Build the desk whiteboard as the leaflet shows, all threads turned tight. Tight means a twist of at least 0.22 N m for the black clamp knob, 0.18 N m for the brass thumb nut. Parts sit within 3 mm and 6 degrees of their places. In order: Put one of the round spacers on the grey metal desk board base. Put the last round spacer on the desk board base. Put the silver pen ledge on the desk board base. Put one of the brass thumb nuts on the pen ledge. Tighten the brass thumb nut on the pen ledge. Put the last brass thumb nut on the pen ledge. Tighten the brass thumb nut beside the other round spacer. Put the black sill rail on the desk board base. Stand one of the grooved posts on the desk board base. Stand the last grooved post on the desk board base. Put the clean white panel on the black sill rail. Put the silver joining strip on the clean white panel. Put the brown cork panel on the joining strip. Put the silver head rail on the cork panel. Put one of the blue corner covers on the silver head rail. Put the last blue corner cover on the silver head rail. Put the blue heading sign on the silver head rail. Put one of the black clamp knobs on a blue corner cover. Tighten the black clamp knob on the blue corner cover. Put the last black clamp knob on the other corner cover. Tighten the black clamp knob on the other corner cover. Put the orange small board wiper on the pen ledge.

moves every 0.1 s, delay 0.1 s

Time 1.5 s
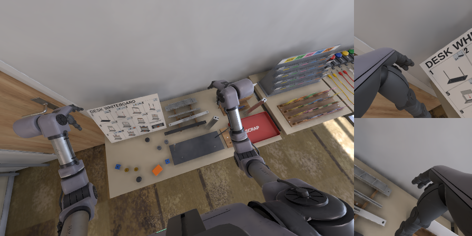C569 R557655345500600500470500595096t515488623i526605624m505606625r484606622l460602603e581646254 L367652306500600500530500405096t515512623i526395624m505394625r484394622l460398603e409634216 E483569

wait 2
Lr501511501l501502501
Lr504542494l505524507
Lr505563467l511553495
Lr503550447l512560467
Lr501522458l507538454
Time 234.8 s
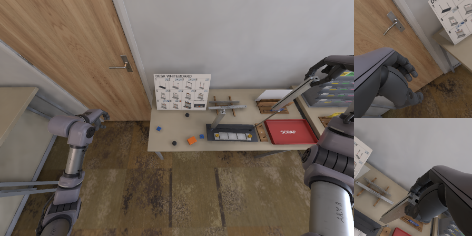C563 R640589335500600501499499600016t515532624i522563625m505563625r488543556l472540551e618596258 L401651318500600501500501400034t515478624i523429626m505429626r489460566l473462559e396638220 E500563

R507504496
R503505499
hold
hold
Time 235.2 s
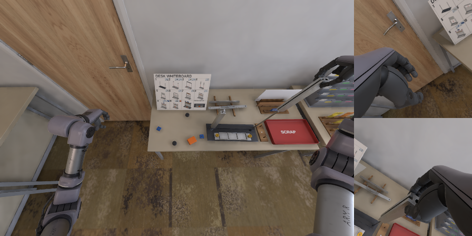C563 R644589334500600501501499600016t515532624i522563625m505563625r488543556l472540551e619596256 L400651318500600501500501400034t515478624i523429626m505429626r489460566l473462559e396638220 E500563

hold
R501503500501500501500
R502505500
R502503500501500501500
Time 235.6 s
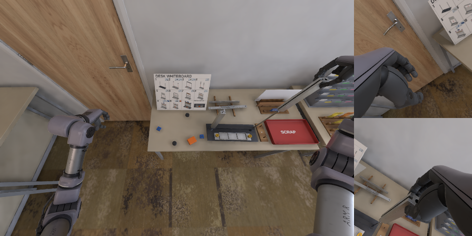C563 R644590334499600501501499600016t515532624i522563625m505563625r488543556l472540551e620596256 L400651318500600501500501400034t515478624i523429626m505429626r489460566l473462559e396638220 E500563

hold
R500500500
hold
hold
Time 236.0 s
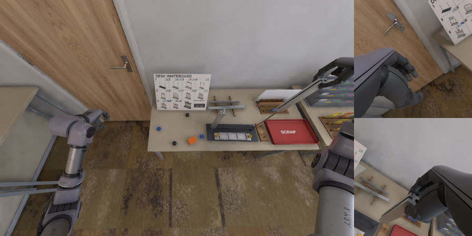C563 R644591334498600502501498600016t515532624i522563625m505563625r488543556l472540551e620597254 L401651318500600501500501400034t515478624i523429626m505429626r489460566l473462559e396638220 E500563

hold
R501499500500499500500
Rt504526490i499484494m500487495
R501499500500499500500
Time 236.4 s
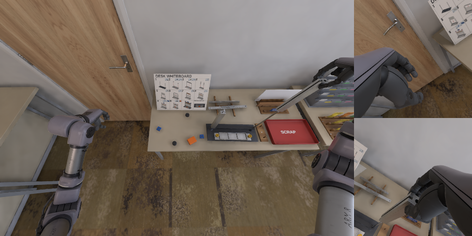C563 R644591334498600502500498600016t515532624i522563625m505563625r488543556l472540551e621597254 L400651318500600501500501400034t515478624i523429626m505429626r489460566l473462559e396638220 E500563

R500500500
hold
hold
hold
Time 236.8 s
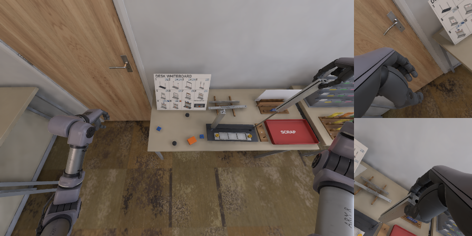C563 R644591334498600502499498600016t516531624i522563625m505562625r488543556l472540551e621596254 L400651318500600501500501400034t515478624i523429626m505429626r489460566l473462559e396638220 E500563

R500499501499500498500
R500499501499499497500
R500500501500499498500
R500500500
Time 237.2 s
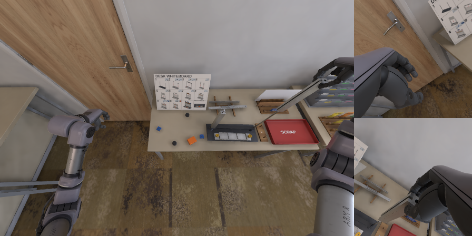C563 R644591334501600501499499600016t516531624i522563625m505562625r488543556l472540551e620596255 L400651318500600501500501400034t515478624i523429626m505429626r489460566l473462559e396638220 E500563

hold
R500499500
hold
hold
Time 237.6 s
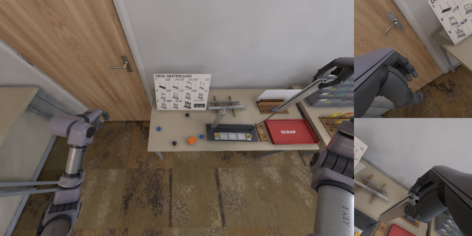C563 R644591334501600501499499600016t516531624i522563625m505562625r488543556l472540551e620597255 L401651318500600501500501400034t515478624i523429626m505429626r489460566l473462559e396638220 E500563

R500502500
R500504500
R500505500
R500505500
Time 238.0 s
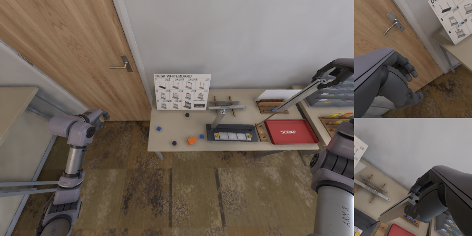C563 R644592334501600501498499600016t516531624i522563625m505562625r488543556l472540551e620597255 L401651318500600501500501400034t515478624i523429626m505429626r489460566l473462559e396638220 E500563

hold
hold
hold
hold
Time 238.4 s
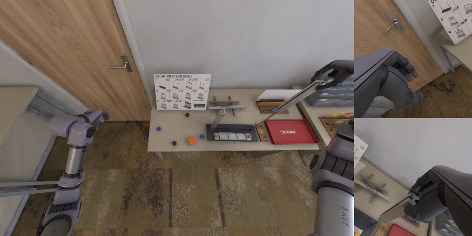C563 R644593334501600501499499600016t516531624i522563625m505562625r488543556l472540551e620598254 L400651318500600501500501400034t515478624i523429626m505429626r489460566l473462559e396638220 E500563

R500502500
R500505500
R500506500
R500505500
hold
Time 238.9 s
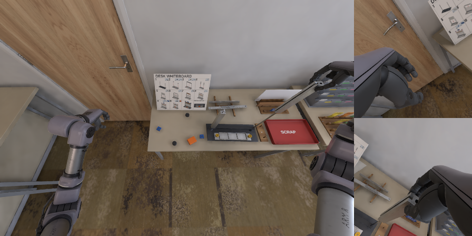C563 R644595334501600501499499600016t516531624i522563625m505562625r488543556l472540551e621599253 L400651318500600501500501400034t515478624i523429626m505429626r489460566l473462559e396638220 E500563

R500500500
hold
hold
R500507500
R500515500
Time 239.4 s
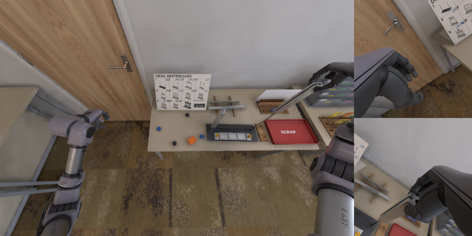C563 R644596334501600501499499600016t516531624i522563625m505562625r488543556l472540551e621599253 L400651318500600501500501400034t515478624i523429626m505429626r489460566l473462559e396638220 E500563

R500522499
R501525500
R501526500
R500526500
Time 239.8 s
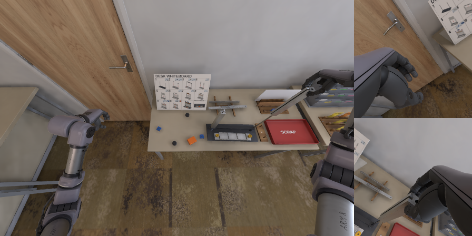C563 R644605334501600501498499600016t516531624i522563625m505562625r488543556l472540551e622603248 L401651318500600501500501400034t515478624i523429626m505429626r489460566l473462559e396638220 E500563

R500527500
R500527500
R500527500
R500526500
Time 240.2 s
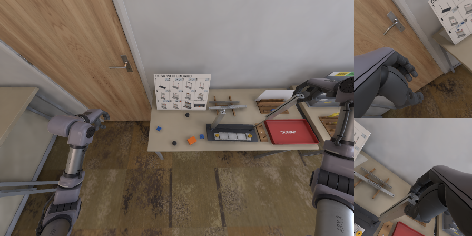C563 R645617334501600501499499600016t516531624i522563625m505562625r488543556l472540551e623608242 L400651318500600501500501400034t515478624i523429626m505429626r489460566l473462559e396638220 E500563

R500527500t502526490
R500527500
R500527500
R500526500
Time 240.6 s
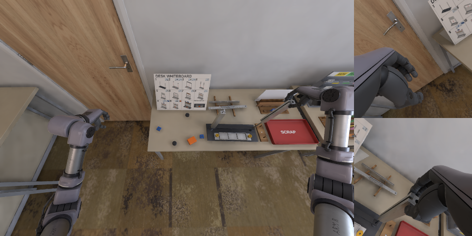C563 R645629334501600501498499600016t515531624i522563625m505562625r488543556l472540551e623613238 L400651318500600501500501400034t515478624i523429626m505429626r489460566l473462559e396638220 E500563

R500527500
R501527500
R501525500500500499500
R500525500
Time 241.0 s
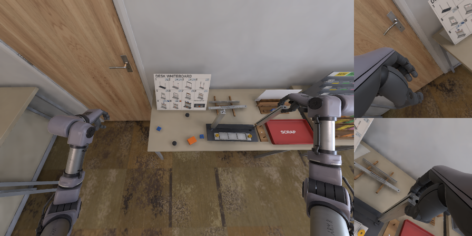C563 R645642334501600501498499600016t515531624i522563625m505562625r488543556l472540551e620618236 L400651318500600501500501400034t515478624i523429626m505429626r489460566l473462559e396638220 E500563

R501525500500500499500
R502523500
R502517500500500499500
R502511500
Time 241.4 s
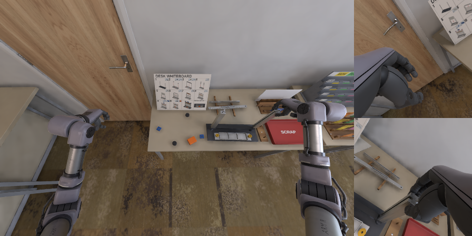C563 R645652334502600501498499600016t515531624i522563625m505562625r488543556l472540551e618621235 L400651318500600501500501400034t515478624i523429626m505429626r489460566l473462559e396638220 E500563

R502508500
R502507500
hold
hold
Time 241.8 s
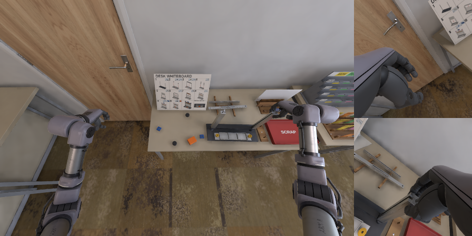C563 R645656334503600501498499600016t515531624i522563625m505562625r488543556l472540551e617622235 L400651318500600501500501400034t515478624i523429626m505429626r489460566l473462559e396638220 E500563

R502500499
hold
Rt502520494i499488496m500490496
Rt501507499i500496499m500497499
Rt500499500i500501500m500501500
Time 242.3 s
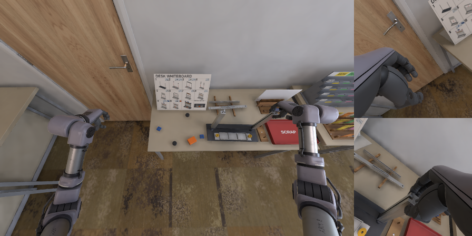C563 R645656334503600501498499600017t516531624i522563625m505562625r488543556l472540551e617622235 L400651318500600501500501400034t515478624i523429626m505429626r489460566l473462559e396638220 E500563

hold
Rm500501500
Rt499500500i500501500m500501500
R500500500t499498500i500503500m500503500
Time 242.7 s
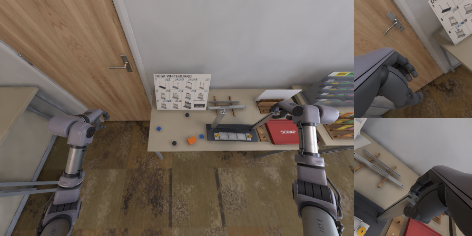C563 R645656334503600501498499600021t516529624i522565625m505564626r488543556l472540551e617622235 L401651318500600501500501400034t515478624i523429626m505429626r489460566l473462559e396638220 E500563

Rt499493500i501507500m500506500r500499503l500499502
Rm500506500r500498506l500499504
Rt500496500i500503500r500497507l500499504
Rr500499505l500499505
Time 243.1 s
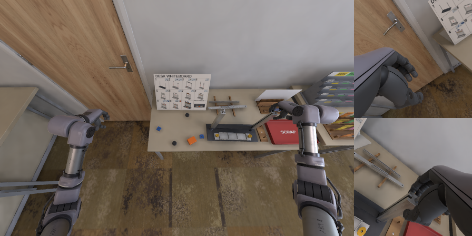C563 R645657334503600501498499600033t515523625i523571626m505570626r488541560l473539554e617622235 L401651318500600501500501400034t515478624i523429626m505429626r489460566l473462559e396638220 E500563

Rr500500504l500499504
R500499500l500499503
R500494500r500500502l500499502
R500487500
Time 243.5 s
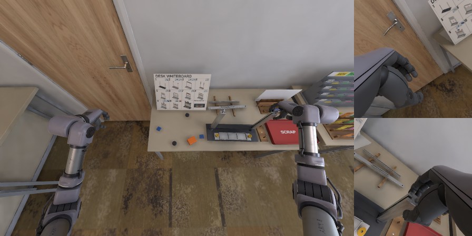C563 R645656334503600501498499600034t515523625i523571626m505571626r489540565l473538559e617622235 L400651318500600501500501400034t515478624i523429626m505429626r489460566l473462559e396638220 E500563

R500479500
R499473501t500502500i500498500m500498500
R497472502t500506500i499495500m500494500
R494476504501499501500t501508498i500496499m500496498r500500499
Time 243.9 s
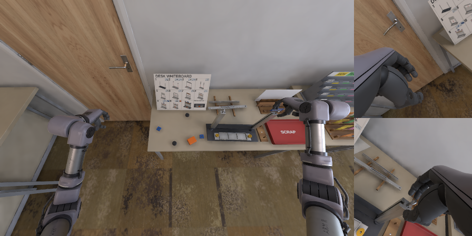C563 R645646334503600501498499600031t515524625i523570626m505570626r489540566l473537559e619620235 L401651318500600501500501400034t515478624i523429626m505429626r489460566l473462559e396638220 E500563

R493483505502499501500t500501500i500499500m500499500r500499500
R492487506502499501500t500501500i500499500m500499500
R487487509503498501500t501509498i500494499m500494499r500500499l500500499
R483484512504498501500t500499500i500499500m500499500r500501500l500500501
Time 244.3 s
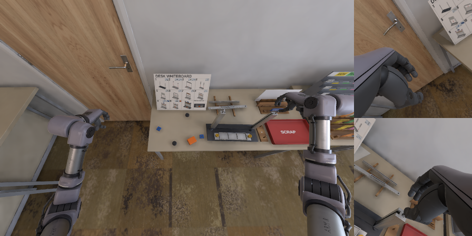C563 R641639337502600504497496600024t515528624i522567625m505566625r489540566l473537559e620618237 L401651318500600501500501400034t515478624i523429626m505429626r489460566l473462559e396638220 E500563

R484485511503498501500t500503500i500498500m500498500l500501500
R490489507502498501500t499495502i500502501m500502501r500500501l500500501
R495494503
R498499501t500498500i500501500
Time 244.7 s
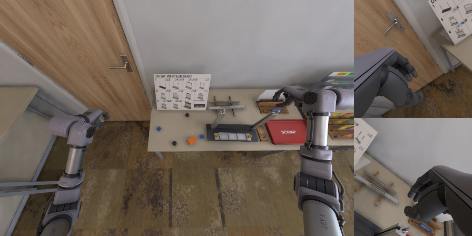C563 R635633341500600509494491599020t515530624i522565625m505564625r489540566l473538560e617618241 L401651318500600501500501400034t515478624i523429626m505429626r489460566l473462559e396638220 E500563

hold
R500500500
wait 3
R501500500
hold
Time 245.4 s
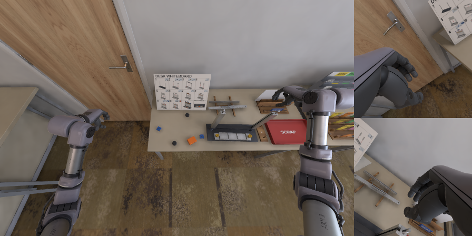C563 R635633341500600509494491599022t515529624i522565625m505565625r489540566l473537560e617618241 L401651318500600501500501400034t515478624i523429626m505429626r489460566l473462559e396638220 E500563

hold
hold
B501498500
B506492500
B512485500
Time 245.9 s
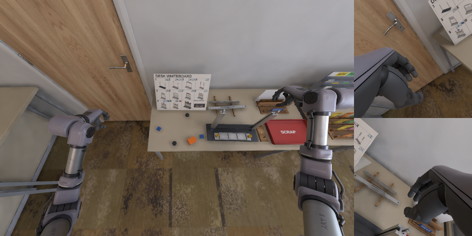C563 R635633341500600508494492599022t515529624i522565625m505565625r489540566l473537560e617618241 L400651318500600501500501400034t515478624i523429626m505429626r489460566l473462559e396638220 E500563

B518477501
B523470501
B529463501
B533457501
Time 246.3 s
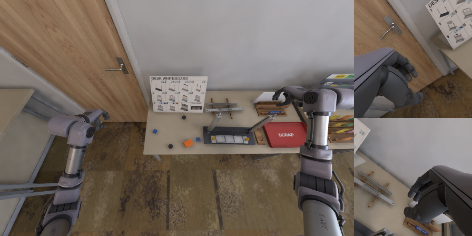C563 R635633341500600508494492599022t515529624i522565625m505565625r489540566l473537560e620618243 L400651317500600501500501400034t515478624i523429626m505429626r489460566l473462559e399638222 E500563

B536454501
B538451501
R500500500 B540449501
B541447501
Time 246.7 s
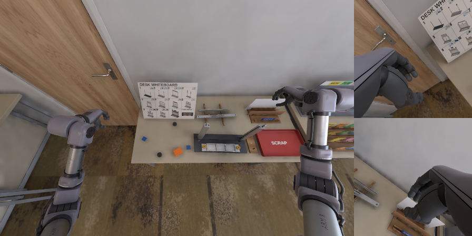C563 R635633341500600509494491599022t515529624i522565625m505565625r489540566l473537560e617618241 L401651318500600501500501400034t515478624i523429626m505429626r489460566l473462559e396638220 E500563

B540448501
B540448502
B538452502
B535455501
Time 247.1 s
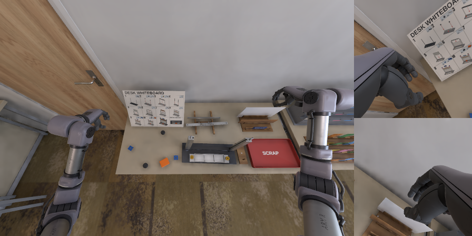C563 R636633341500600509494491599022t515529624i522565625m505565625r489540566l473537560e617618241 L401651318500600501500501400034t515478624i523429626m505429626r489460566l473462559e396638220 E500563

B531460501
B526466501
B521473500
B516480500
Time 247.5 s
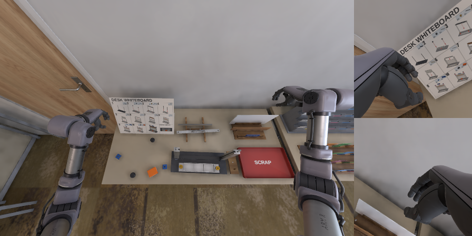C563 R636633341500600509494491599022t515529624i522565625m505565625r489540566l473537560e617618241 L401651318500600501500501400034t515478624i523429626m505429626r489460566l473462559e396638220 E500563

B510488500
hold
hold
hold
